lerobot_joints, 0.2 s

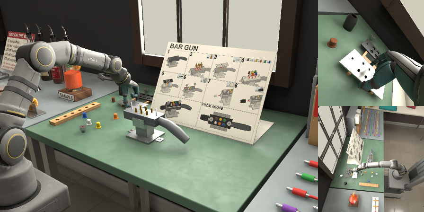R joints -18 36 -16 79 10 30 0, 639 68 801, 0 0 -100, 100 0 0, 36, tips 13 6 105, 13 71 106, 6 37 62. Torso joints 366. Base. Camera -268 -822 1284, 72 59 -37, 62 -78 -5
{"j1.pos": -17.8, "j2.pos": 35.9, "j3.pos": -16.3, "j4.pos": 78.7, "j5.pos": 10.4, "j6.pos": 29.8, "j7.pos": 0.1, "grip.pos": 44, "thumb_x.pos": 12.6, "thumb_y.pos": 5.7, "thumb_z.pos": 104.9, "index_x.pos": 12.6, "index_y.pos": 70.9, "index_z.pos": 105.6, "middle_x.pos": 5.6, "middle_y.pos": 36.9, "middle_z.pos": 61.9, "t1.pos": 366.3, "forward.pos": 0.0, "left.pos": 0.0, "turn_left.pos": 0.0}

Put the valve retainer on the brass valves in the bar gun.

{"j1.pos": -17.8, "j2.pos": 35.9, "j3.pos": -16.3, "j4.pos": 78.6, "j5.pos": 10.4, "j6.pos": 29.9, "j7.pos": 0.1, "grip.pos": 24, "thumb_x.pos": 13.1, "thumb_y.pos": 15.1, "thumb_z.pos": 104.4, "index_x.pos": 13.1, "index_y.pos": 60.2, "index_z.pos": 105.0, "middle_x.pos": 5.6, "middle_y.pos": 36.9, "middle_z.pos": 59.9, "t1.pos": 366.3, "forward.pos": 0.2, "left.pos": -0.2, "turn_left.pos": 0.0}
